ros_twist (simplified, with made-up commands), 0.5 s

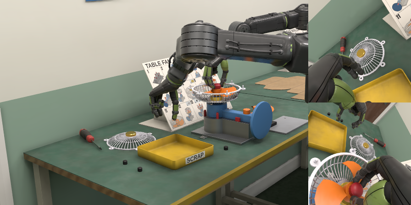R 512 0 191, 0 -1 -100, 49 87 -1, 22, tips 14 28 124, 24 65 125, 6 65 125, -9 40 58, -21 40 52. L 529 274 135, 0 -1 -100, -100 -1 0, 54, tips 15 -12 124, 24 -81 125, 6 -81 125, -10 -41 66, -21 -39 59. Base. Camera -454 1348 557, 67 -70 -25, -73 -68 -5

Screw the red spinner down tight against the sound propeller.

right_twist: {linear: {x: -0.002, y: 0.002, z: -0.001}, angular: {x: -0.01, y: -0.01, z: -1.63}}
right_gripper: {position: 0.007}
right_thumb: {thumb_x: 0.000, thumb_y: 0.000, thumb_z: 0.000}
right_index: {index_x: 0.000, index_y: 0.000, index_z: 0.000}
right_middle: {middle_x: 0.000, middle_y: 0.000, middle_z: 0.000}
right_ring: {ring_x: -0.001, ring_y: 0.004, ring_z: -0.003}
right_little: {little_x: 0.000, little_y: 0.000, little_z: 0.000}
left_twist: {linear: {x: 0.000, y: 0.000, z: 0.000}, angular: {x: 0.00, y: 0.00, z: 0.00}}
left_gripper: {position: 0.054}
left_thumb: {thumb_x: 0.000, thumb_y: 0.000, thumb_z: 0.000}
left_index: {index_x: 0.000, index_y: 0.000, index_z: 0.000}
left_middle: {middle_x: 0.000, middle_y: 0.000, middle_z: 0.000}
left_ring: {ring_x: 0.000, ring_y: 0.000, ring_z: 0.000}
left_little: {little_x: 0.000, little_y: 0.000, little_z: 0.000}
cmd_vel: {linear: {x: 0.000, y: 0.000}, angular: {z: 0.000}}
